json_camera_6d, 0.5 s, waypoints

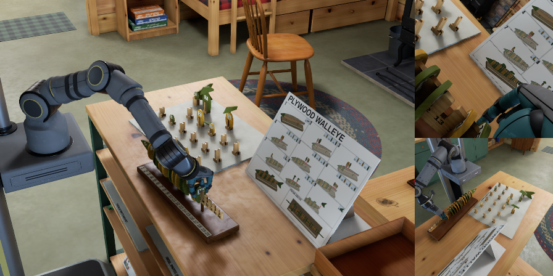R -18 156 1576, -3 82 57, 83 -30 47, 18, tips 13 18 105, 14 59 105, 5 38 52. Base. Camera 1059, 0 -85 -53
{"arm": {"position": [-0.018, 0.156, 1.576], "rotation": [-0.557, -0.489, 0.671, 0.830, -0.302, 0.469], "gripper": 0.018, "thumb": [0.013, 0.018, 0.105], "index": [0.014, 0.059, 0.105], "middle": [0.005, 0.038, 0.052]}, "base": [0.000, 0.000, 0.000]}

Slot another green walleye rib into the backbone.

{"arm": {"position": [-0.018, 0.159, 1.578], "rotation": [-0.558, -0.488, 0.671, 0.830, -0.303, 0.469], "gripper": 0.003, "thumb": [0.015, 0.038, 0.099], "index": [0.016, 0.040, 0.099], "middle": [0.005, 0.037, 0.053]}, "base": [0.000, 0.000, 0.000]}
